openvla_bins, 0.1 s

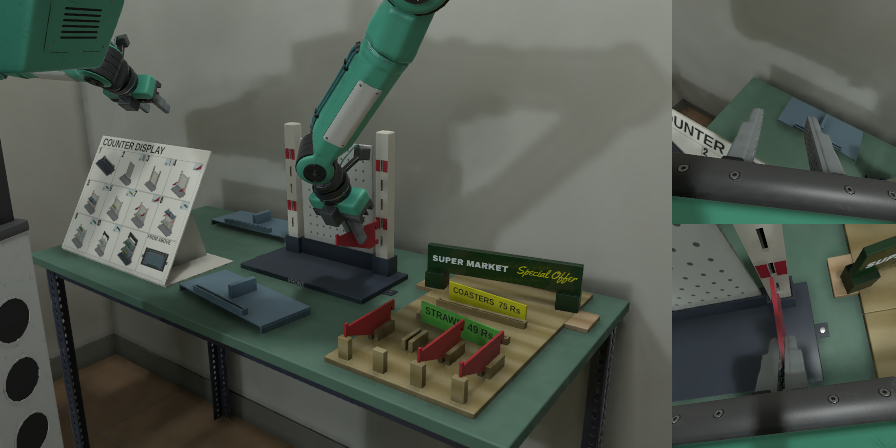R 44 24 1211, 37 67 65, 78 16 -60, 3. L -421 -272 1434, 25 24 94, 96 8 -28, 42. Base. Camera 478, -2 -96 -29

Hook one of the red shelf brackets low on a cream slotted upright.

129 127 130 128 130 129 1 128 128 128 128 128 128 98 128 128 128
